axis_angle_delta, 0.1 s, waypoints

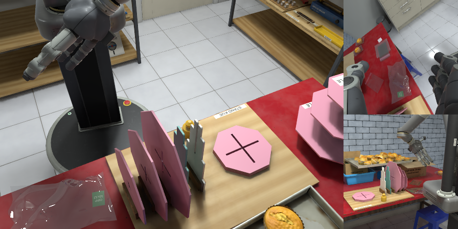R 493 -34 360, 7 -76 -64, -86 28 -42, 141, tips 0 -84 177, 30 81 179, 0 81 179, -30 81 179. Camera 1103 87 789, -65 18 -74, 26 97 0

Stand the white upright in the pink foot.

position: 1.0 2.6 0.8; rotation: 0.14 -0.63 -0.76 11.7; gripper: 11.9; thumb: 0.0 1.0 0.0; index: 0.0 -1.4 0.0; middle: 0.0 -1.4 0.0; ring: 0.0 -1.4 0.0
